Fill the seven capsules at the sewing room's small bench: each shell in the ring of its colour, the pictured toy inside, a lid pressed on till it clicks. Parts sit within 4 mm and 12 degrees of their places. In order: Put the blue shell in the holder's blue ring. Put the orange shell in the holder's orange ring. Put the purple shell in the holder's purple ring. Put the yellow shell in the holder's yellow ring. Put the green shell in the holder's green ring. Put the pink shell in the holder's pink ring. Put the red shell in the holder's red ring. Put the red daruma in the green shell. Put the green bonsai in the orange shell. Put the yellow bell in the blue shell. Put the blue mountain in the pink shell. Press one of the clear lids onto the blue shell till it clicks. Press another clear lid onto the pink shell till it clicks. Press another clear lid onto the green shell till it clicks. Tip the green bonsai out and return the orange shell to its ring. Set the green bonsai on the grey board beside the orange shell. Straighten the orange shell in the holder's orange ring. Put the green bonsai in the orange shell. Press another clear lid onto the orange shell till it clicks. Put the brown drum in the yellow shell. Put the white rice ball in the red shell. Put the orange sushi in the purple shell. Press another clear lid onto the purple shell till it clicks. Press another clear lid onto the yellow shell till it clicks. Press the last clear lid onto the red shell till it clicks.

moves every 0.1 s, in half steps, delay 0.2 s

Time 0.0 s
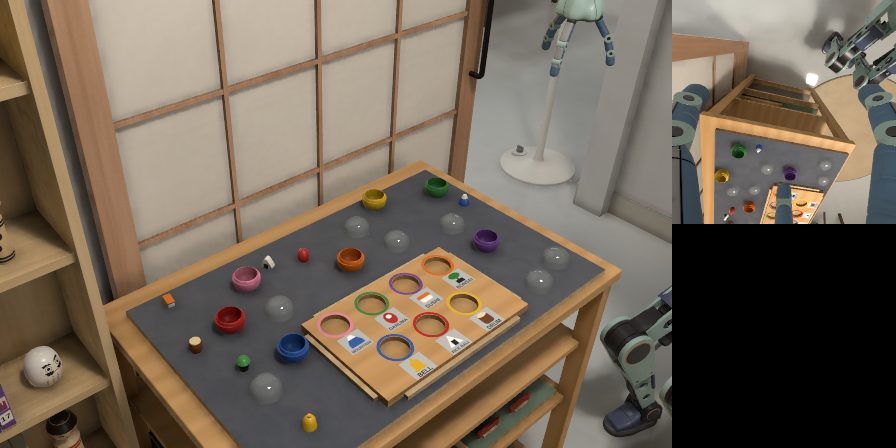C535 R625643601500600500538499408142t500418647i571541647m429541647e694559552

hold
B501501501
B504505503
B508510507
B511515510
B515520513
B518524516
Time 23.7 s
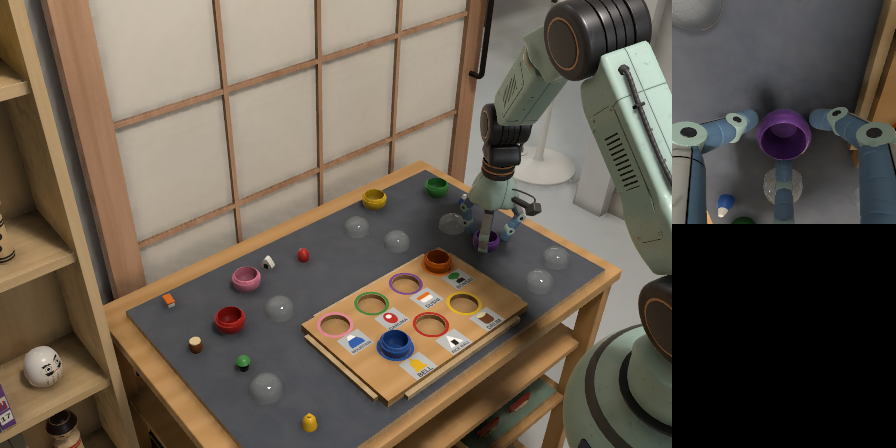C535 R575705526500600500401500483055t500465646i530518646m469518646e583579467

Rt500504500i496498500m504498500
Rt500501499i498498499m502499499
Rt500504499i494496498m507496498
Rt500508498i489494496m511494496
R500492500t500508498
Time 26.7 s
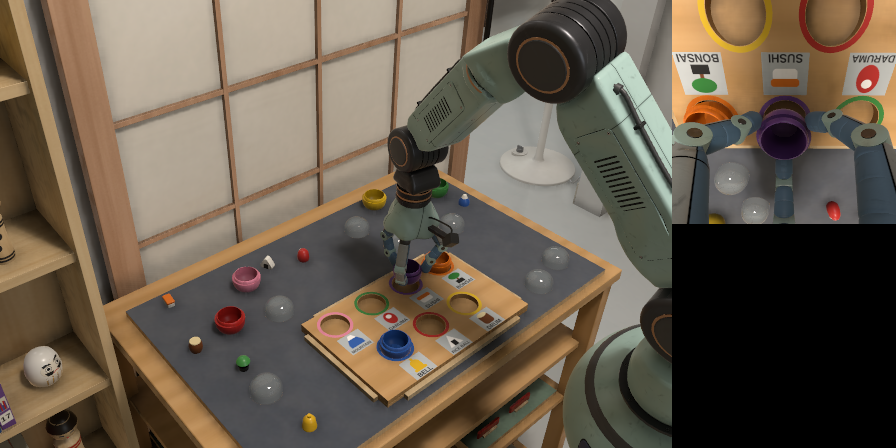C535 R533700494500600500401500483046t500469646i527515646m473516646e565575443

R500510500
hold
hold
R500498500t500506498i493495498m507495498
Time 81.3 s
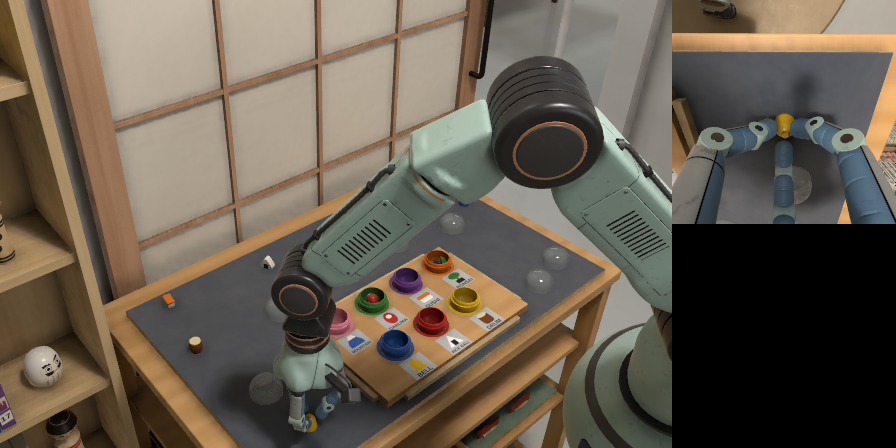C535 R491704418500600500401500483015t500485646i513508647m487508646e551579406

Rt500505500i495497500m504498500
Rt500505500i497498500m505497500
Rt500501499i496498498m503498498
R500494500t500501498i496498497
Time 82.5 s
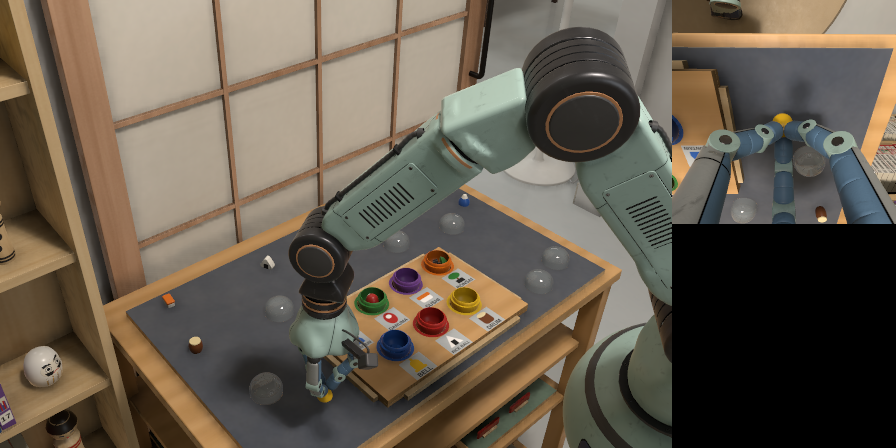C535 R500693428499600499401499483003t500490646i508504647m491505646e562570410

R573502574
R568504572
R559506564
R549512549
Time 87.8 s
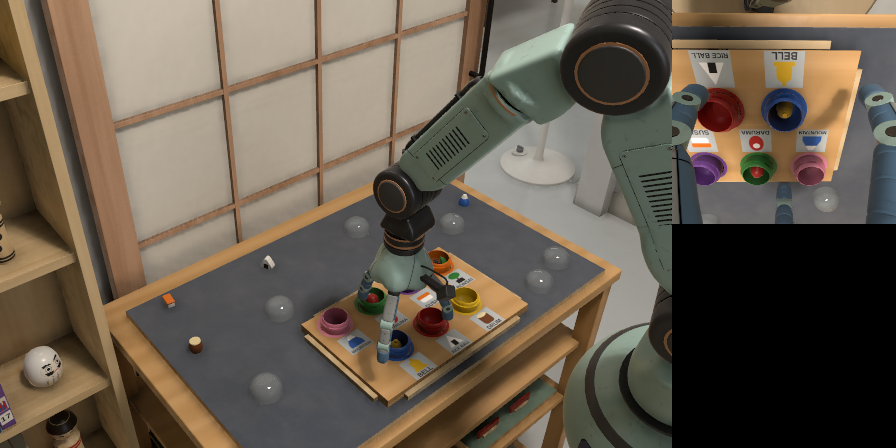C535 R526692457500600500401500483134t500425647i565537647m435538647e571565419

R537502589t500505500i490495500m510494500
R540500596t500505500i490494500m511494500
R541500598t500506500i489494500m511494500
R541500600t500507500i490494500m510494500
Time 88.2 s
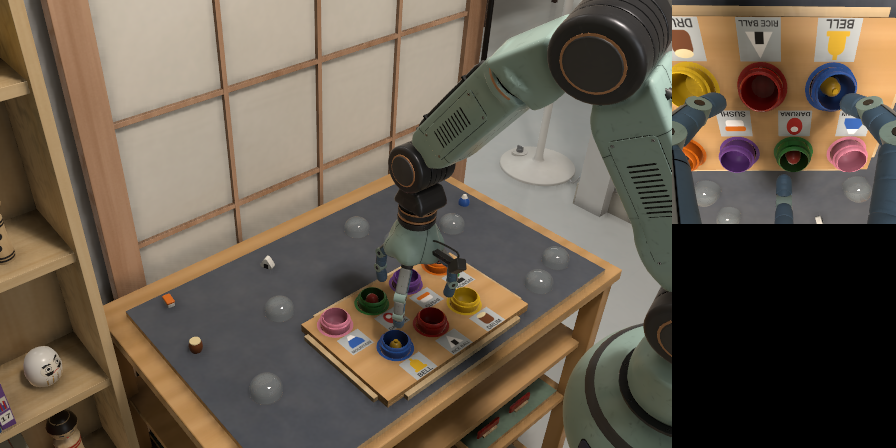C535 R534692475499600499401499483109t500435647i553531647m447531647e571567429

R541500598t500508500i490494500m510494500
R541502598t500508500i490494496m510494496
R541502600t500509500i490494492m510494492
R541500598t500509500i488493487m512493487
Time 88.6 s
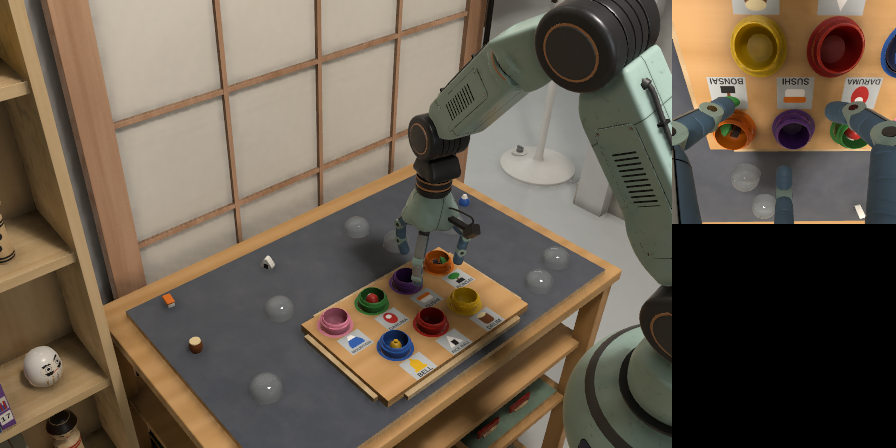C535 R541692494499600499401499483088t500442647i543525647m458524647e572569439

R541500598504500499500t500510497i490494490m510494490
R541500598t500512492i490494494m509495494
R539500601t500512489i497498498m503498498
R539500601t500512489i496498499m504498499
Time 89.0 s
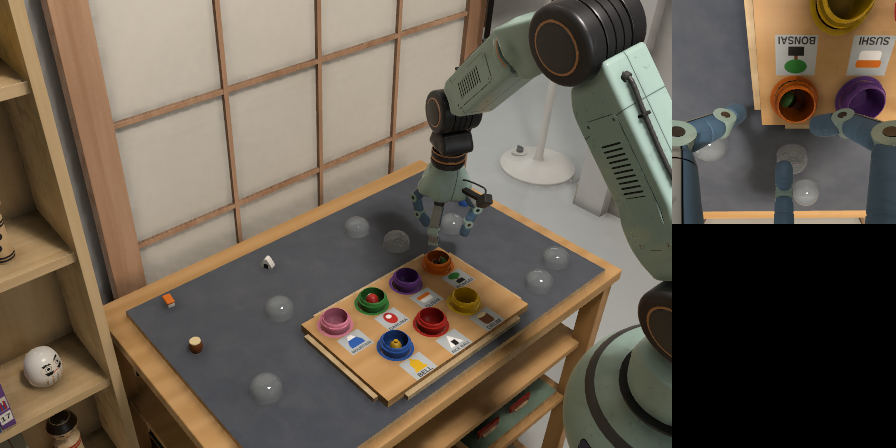C535 R550692515500600499401499483057t500454646i528516635m473516634e575574453

R541502600t500510494m502499500
R541502598t500508497
R540504596t500499502i498499499m502499499
R540508596i495497498m505497498
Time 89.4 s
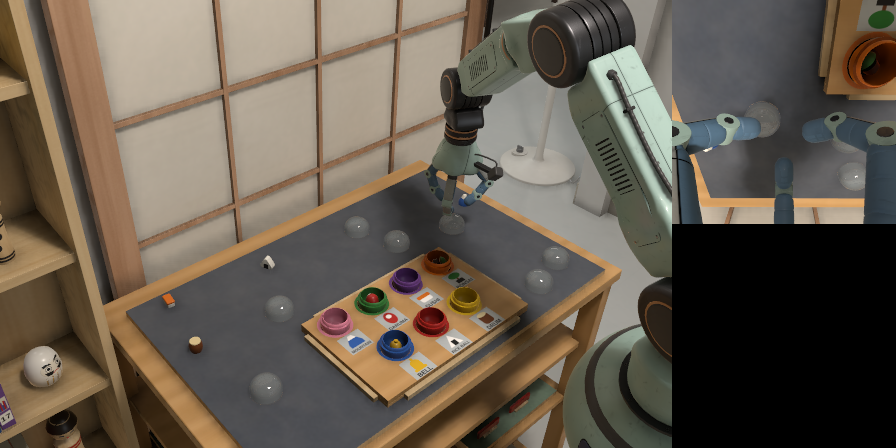C535 R560692540500600500401500483037t500471633i522513632m478513632e580584471

R535518583t500499499i500500501m500500501
R528528569t500506497i501500500m500500501
R519534548t500505498i502501501m498501501
R511534530
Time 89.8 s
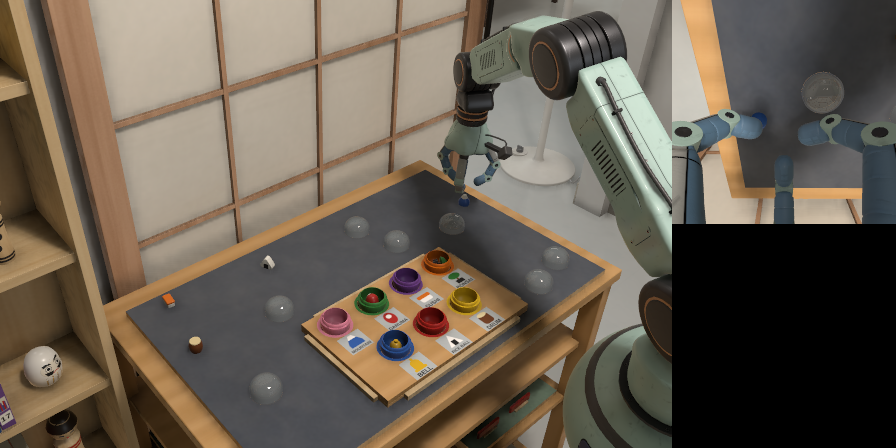C535 R569695560500600500401500483034t500471634i520512632m480512632e585597484

R505520513
hold
hold
hold
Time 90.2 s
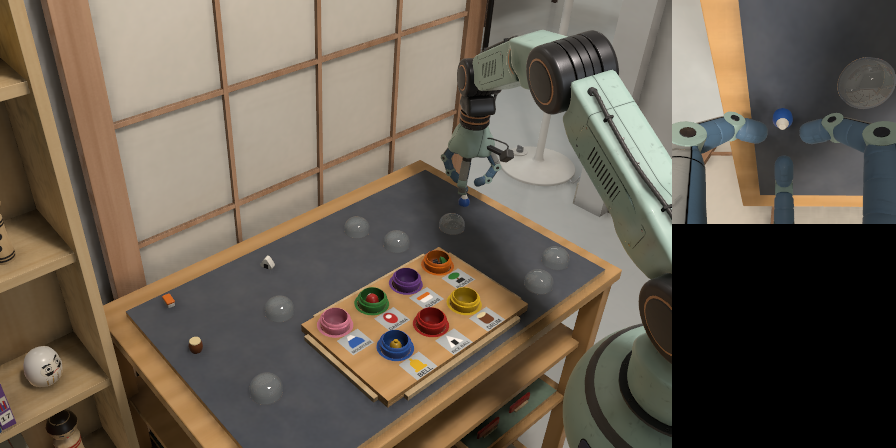C535 R571701565500600500401500483033t500475633i521512632m479512633e586602488

R500516500499500498500
R500532500
R503542501
R503542501
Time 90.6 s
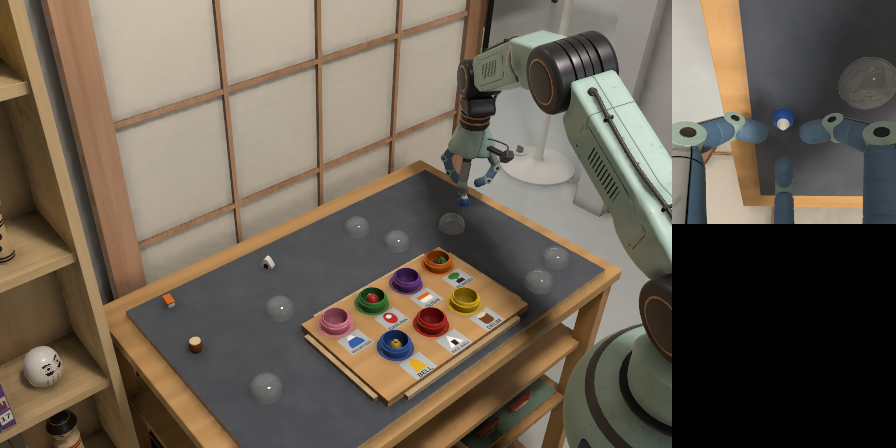C535 R571702565500600500401500483033t500475633i521512632m479512633e585602488

R502536499
R500524500
R500512500
hold
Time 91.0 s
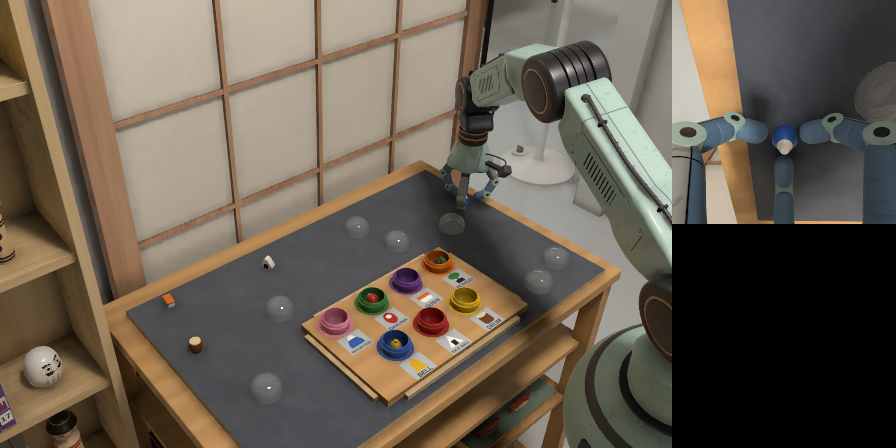C535 R571711565501600500401501483033t500475633i521512632m479512633e585607490

hold
Rt500505500i496498500m504497500
hold
Rt500504500i496498500m504498500
Rt500503500i496498500m505498500
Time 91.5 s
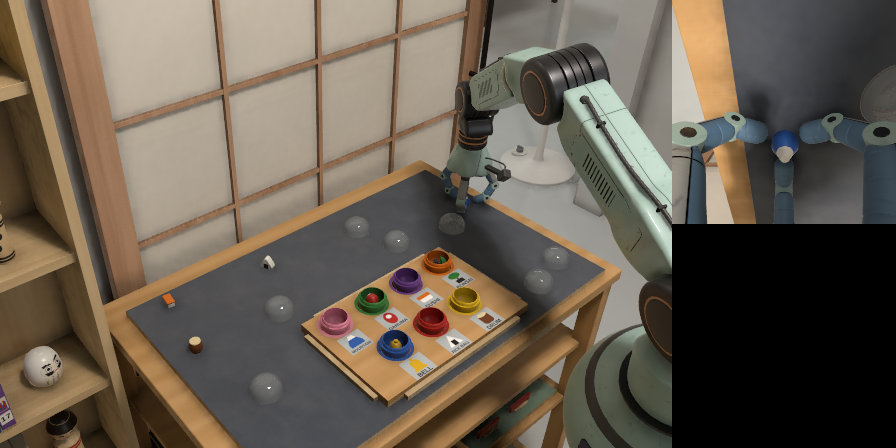C535 R571712565501600500401501483031t500476633i520512632m479512633e585607490

Rt500503500i496498500m505498500
Rt500504500i500499500m501500500
Rt500499499i499499499m502499499
Rt500500498i496498497m504498497
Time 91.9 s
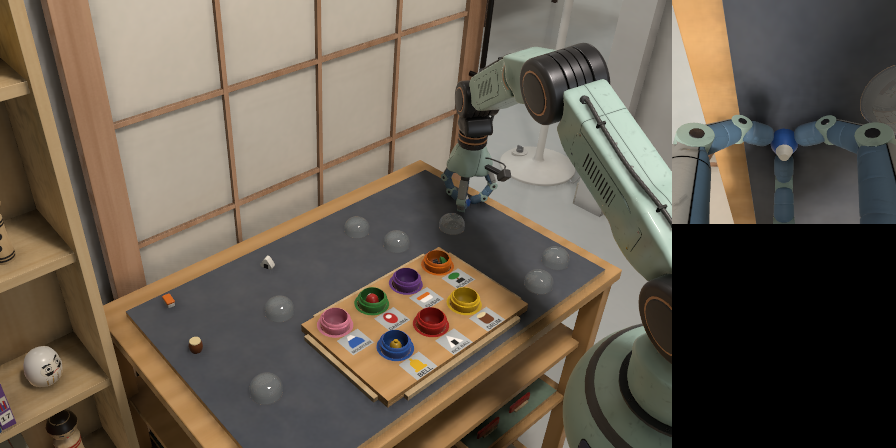C535 R571712565501600500401501483021t500481633i516509633m484509633e585607490

R500500500i496498498
R500486500m503498498
R499468498i497499499
R496450495
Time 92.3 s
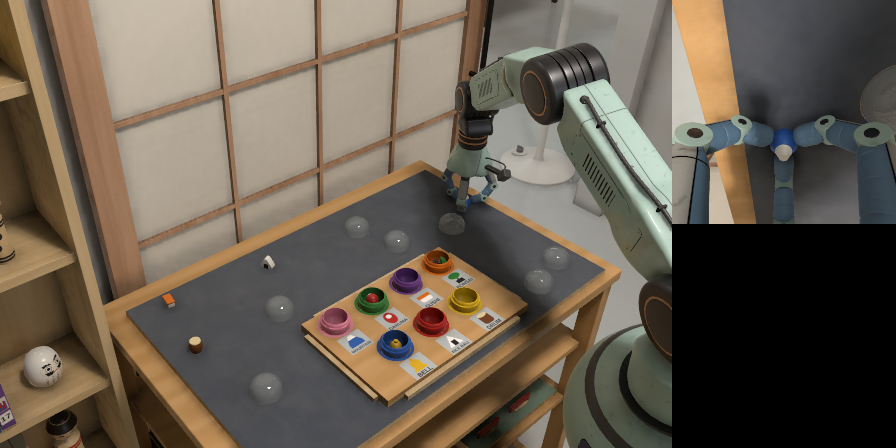C535 R571712565501600500401501483021t500481632i516509632m485509632e585607490

R490436489m503499499
R475430466
R459436442
R446460424
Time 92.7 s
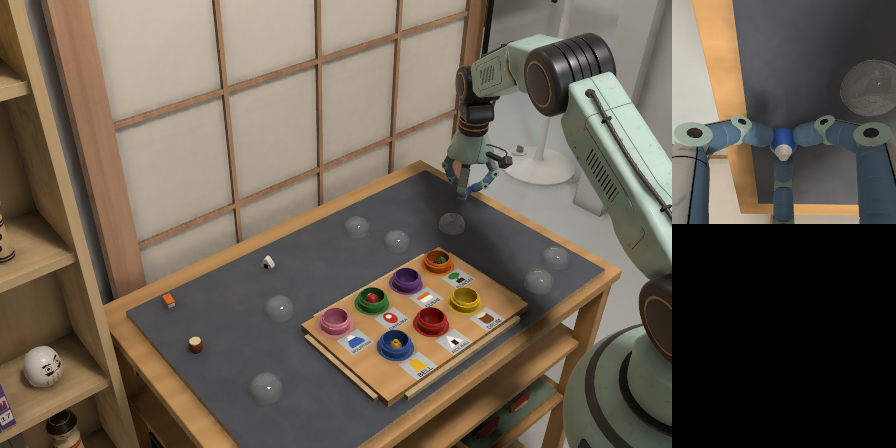C535 R569700563500600500401500483021t500481632i516509632m484508632e584598485

R439482416
R435494412498500501500
R434498409
R434500409
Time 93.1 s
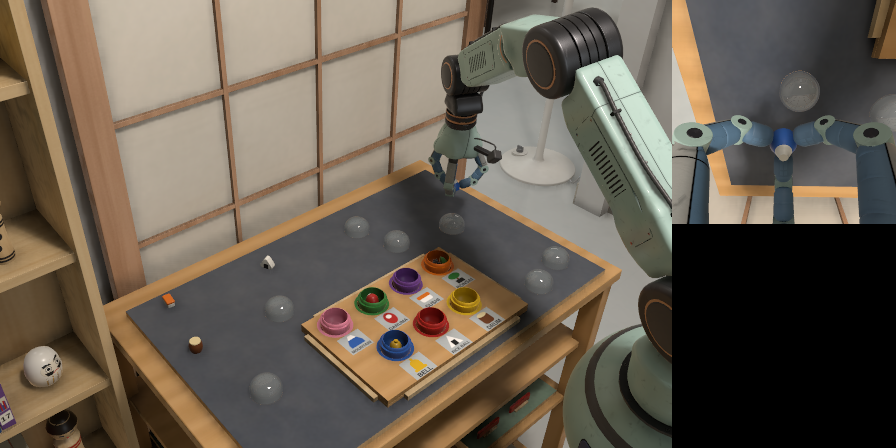C535 R557692546501600501401501483021t500481632i516509632m484508633e577586471

R435500411
R435500411
R435500411
R435500411
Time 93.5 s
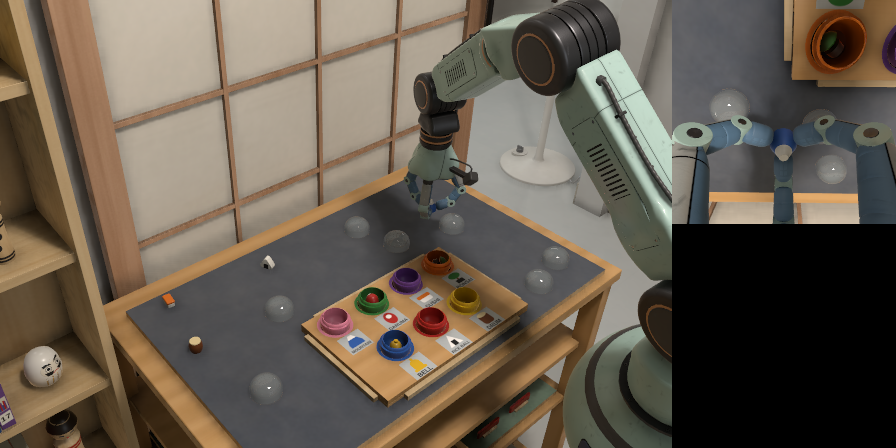C535 R543692527501600500401501483021t500481632i516509632m484508633e570580458

R435500411
R434500409
R437500410
R435500411
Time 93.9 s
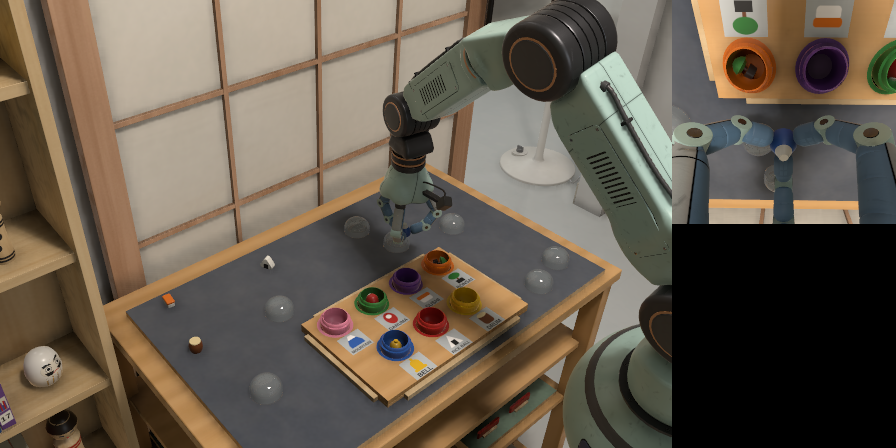C535 R531692509501600500401501483021t500481632i516509632m484508633e566577449

R435500411
R435502411
R437502412
R442508421
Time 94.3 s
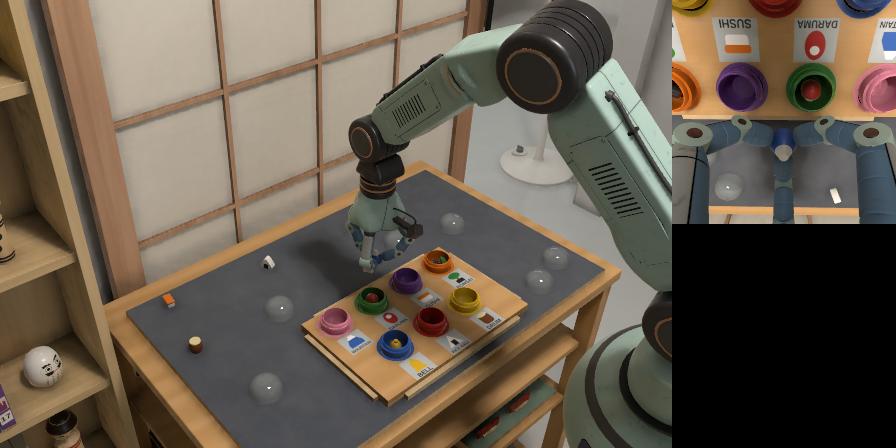C535 R515692487501600500401501483021t500481632i516509632m484508633e560576435

R451514432
R464522451
R476526468
R488518485
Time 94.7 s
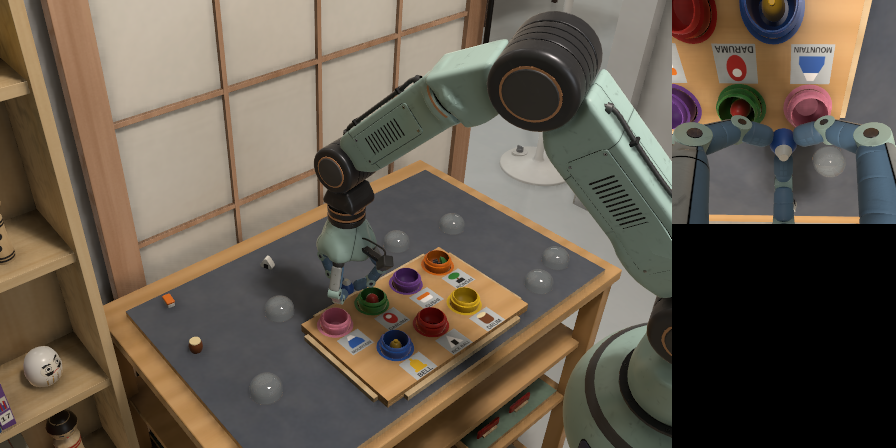C535 R503695471501600500401501483021t500481632i516509632m484508633e556577429

hold
hold
hold
hold
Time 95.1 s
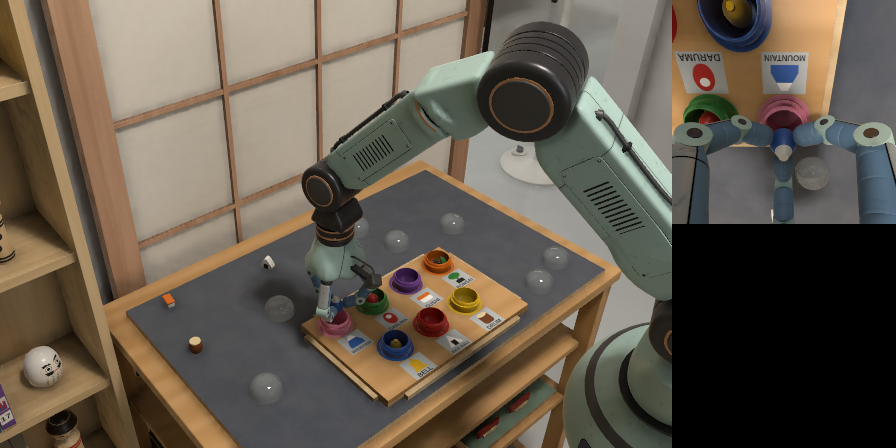C535 R501698468501600500401501483021t500481632i516509632m484508633e554579429

R500514500
R500526500
R500526500
R500518500
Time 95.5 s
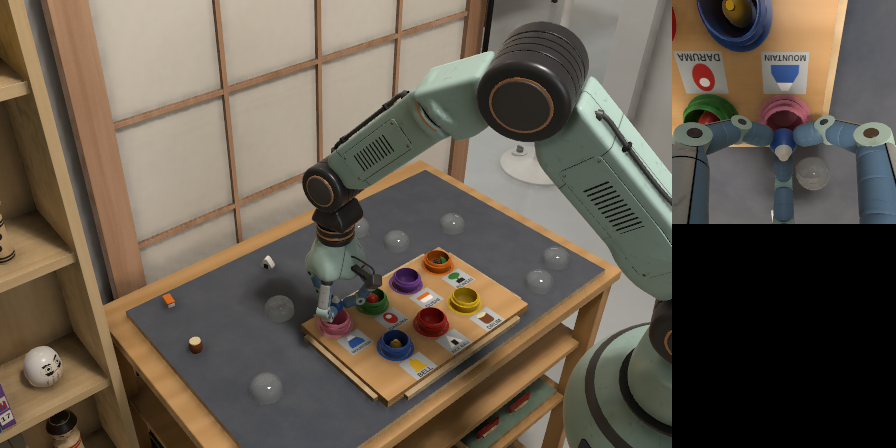C535 R501700468501600500401501483021t500481632i516509632m484508633e553580429

R500510500
hold
hold
Rt500501501m502499499
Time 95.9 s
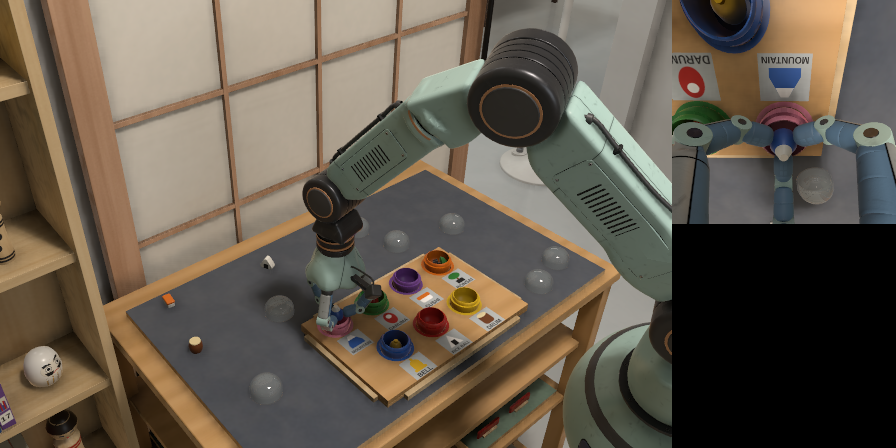C535 R501703468501600500401501483021t500481632i516509632m484508633e552581430

Rt500501500i499500499m501500499
Rt500499500i501501500m499501500
Rt500497499i502501500m498501500
Ri502501500m498501500
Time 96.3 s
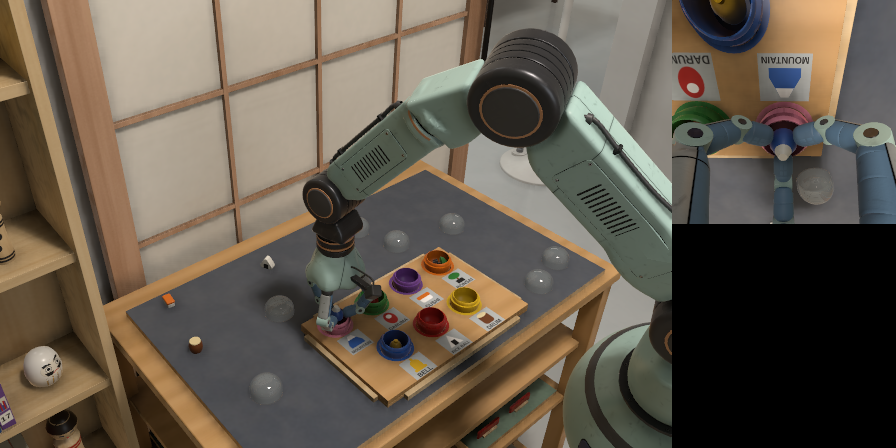C535 R501703468501600500401500483021t500481632i516509632m484509633e552581430

Rt500499500
hold
R500494500
R500486500
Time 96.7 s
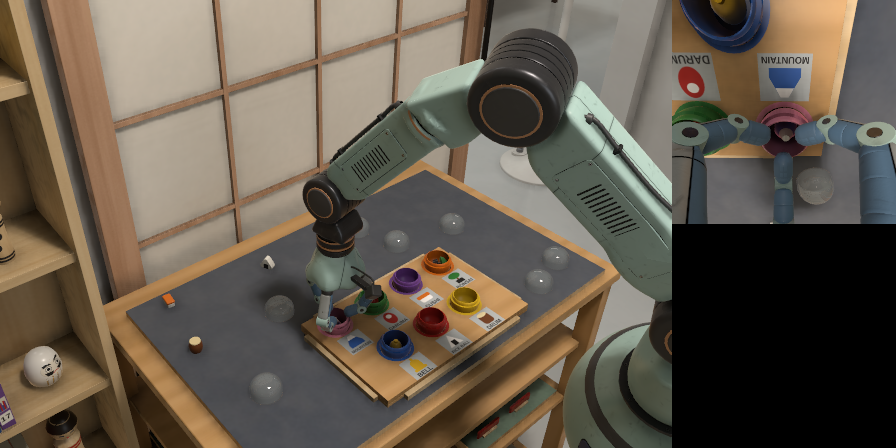C535 R501703468501600500401500483025t500478632i518510632m482510632e552581430

R500472500i501501500m499501500
R500458500
R500454500
R500462500
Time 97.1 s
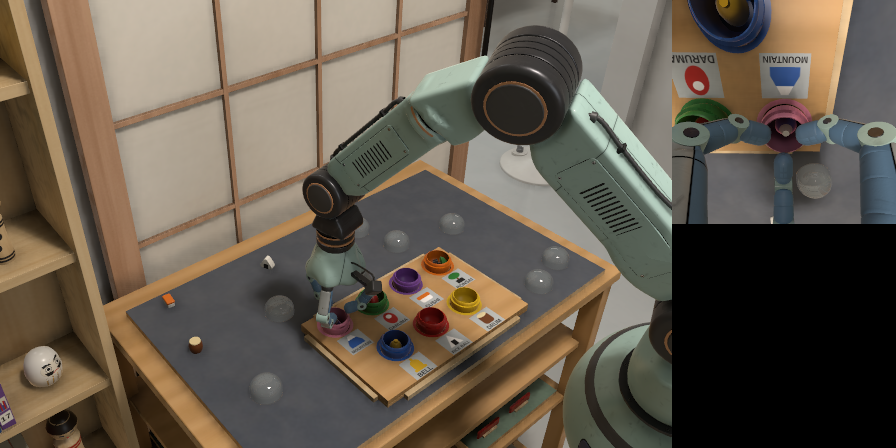C535 R501698468500600500401500483027t500478632i518510632m482510633e554578428

R500478500
hold
hold
hold
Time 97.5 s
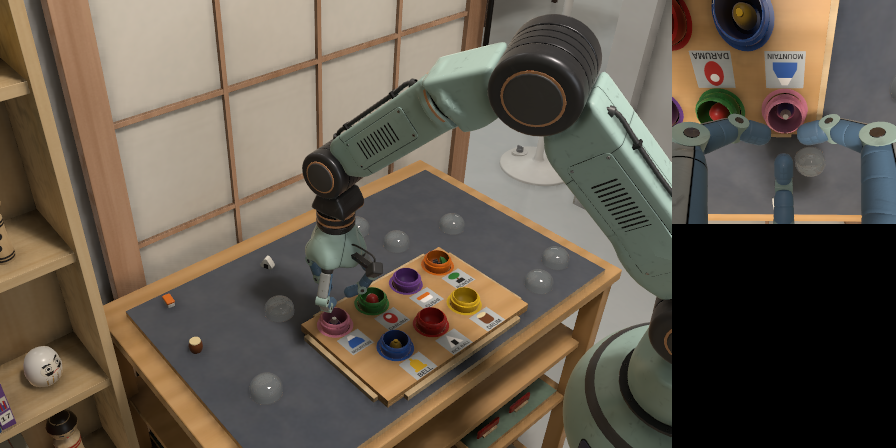C535 R501692468500600500401500483027t500478632i519511632m481511633e557576427

Rt500497503i502501503m498502503
Rt500485511i513508511m487508511
Rt500464516i532518516m468518516
Rt500450511i544525511m456525511
Rt500459503i538522502m462522502
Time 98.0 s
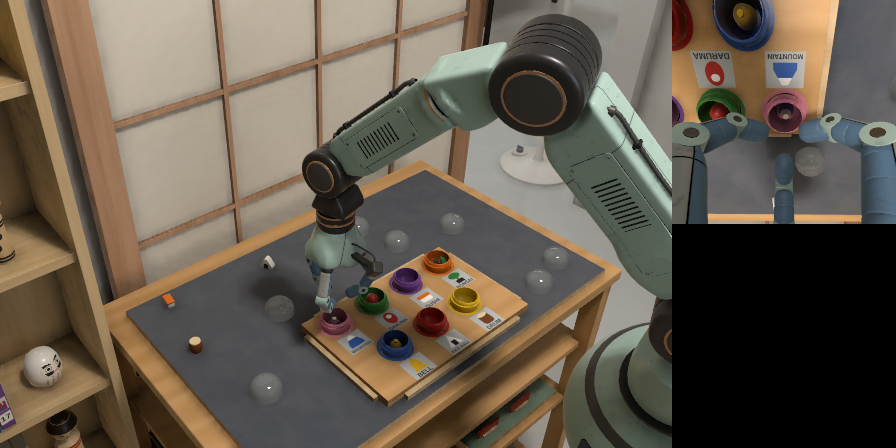C535 R501692468501600500401500483046t500468640i527515640m473516641e557576427

Rt500475497
Rt500490498
Ri503502499
hold
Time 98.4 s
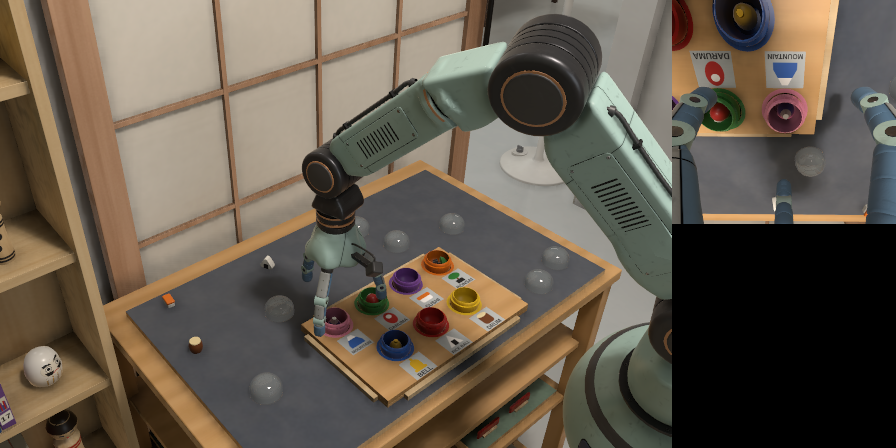C535 R501692468501600500401501483142t500420647i569540647m431540647e557576427

hold
R509500520t500513500i489494500m510494500
R522500543
R531500563499504503500t500510500i490494500m510495500
R538502578501506502500t500506500i490494500m509495500
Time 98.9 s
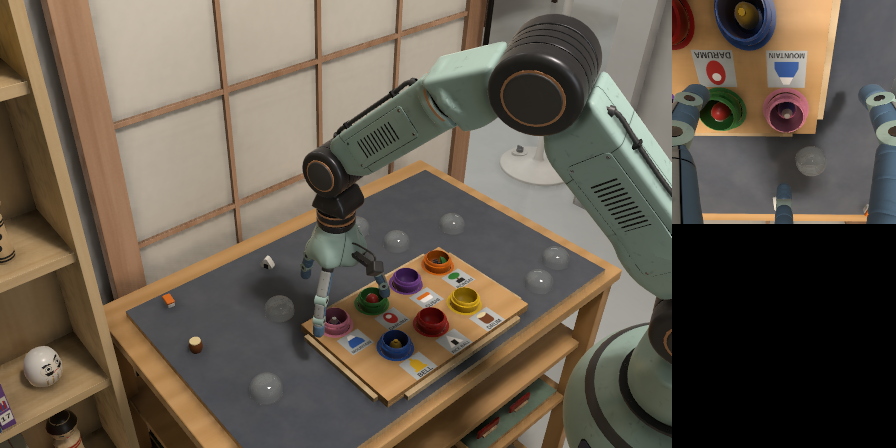C535 R502692470501600500401501483133t500426647i564537647m435537647e557576430

R544502589500508500500t500505500i490494500m509494500
R548502595500510500500t500505500i490494500m509494500
R549502597502510499500t500506500i490494500m509495500
R549500597502510499500t500507500i490494500m510495500
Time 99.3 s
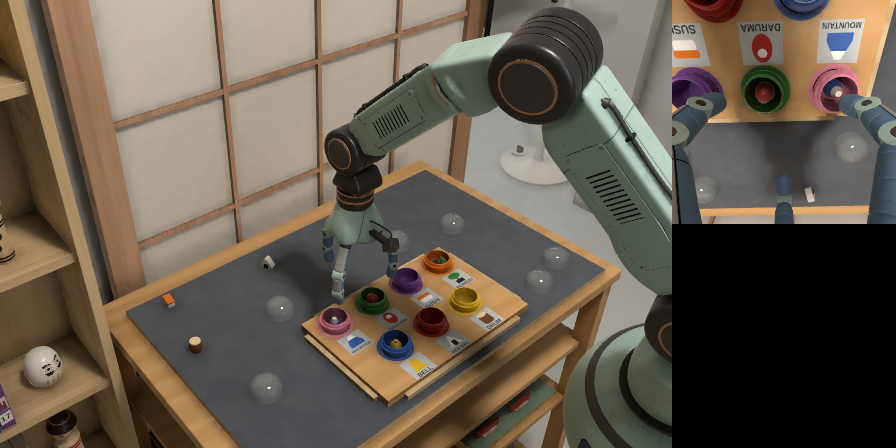C535 R511692488499600499401499488108t500435647i552530647m447530647e560578440

R548502595499510498500t500508500i490494500m510495500
R548502595500510500500t500509500i490494500m510494500
R543506587502510499500t500509500i496498500m505497500
R537510574502508499500t500509500i496498500m504497500
